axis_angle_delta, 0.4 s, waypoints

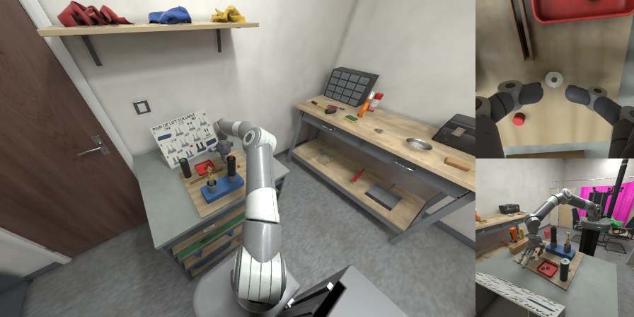R 705 -297 891, 0 0 -100, 98 -21 0, 26, tips 0 -26 158, 30 125 157, 0 23 160, -30 124 157. Camera 7 107 1657, 59 -44 -68, -60 -80 0

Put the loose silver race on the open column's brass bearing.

position: 0.1 0.0 -2.5; rotation: -0.22 -0.97 -0.10 0.1; gripper: 2.5; thumb: 0.0 0.1 0.0; index: 0.0 0.0 0.1; middle: 0.0 0.0 0.0; ring: 0.0 0.1 0.0
